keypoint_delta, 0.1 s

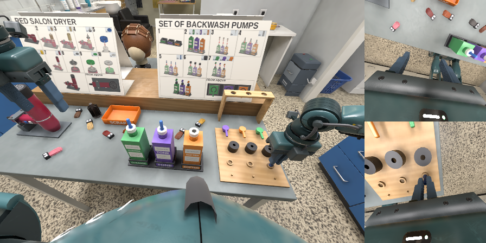R 310 421 228, 1 100 0, 100 -1 -7, 8. L -323 206 252, 0 100 1, 100 0 -3, 76. Base. Head 5 46. Camera 463, 0 72 69, 100 0 0

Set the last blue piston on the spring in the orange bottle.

R500489500507500500493500500 B500500500
